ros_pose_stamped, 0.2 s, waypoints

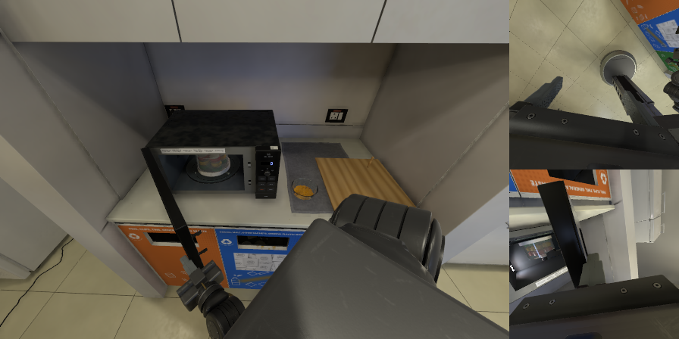R 425 -104 1028, 99 -5 -13, 5 100 0, 0. L 348 331 1320, 0 0 -100, -34 -94 0, 110. Base. Head -48 40. Camera 103 -61 1593, 52 -57 -64, -74 -67 0
right_pose: {position: {x: 0.4252, y: -0.1040, z: 1.0278}, orientation: {x: 0.019, y: 0.753, z: -0.017, w: 0.658}}
right_gripper: {position: 0.0000}
left_pose: {position: {x: 0.3475, y: 0.3314, z: 1.3204}, orientation: {x: 0.985, y: -0.174, z: 0.001, w: 0.002}}
left_gripper: {position: 0.1100}
base: {forward: 0.0000, left: 0.0000, turn_left: 0.000}
head: {pan: -0.836, tilt: 0.697}

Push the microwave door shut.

right_pose: {position: {x: 0.4227, y: -0.1645, z: 1.0277}, orientation: {x: 0.036, y: 0.753, z: -0.030, w: 0.656}}
right_gripper: {position: 0.0001}
left_pose: {position: {x: 0.3505, y: 0.3297, z: 1.3201}, orientation: {x: 0.985, y: -0.174, z: 0.000, w: 0.002}}
base: {forward: 0.0002, left: 0.0000, turn_left: 0.000}
head: {pan: -0.835, tilt: 0.698}
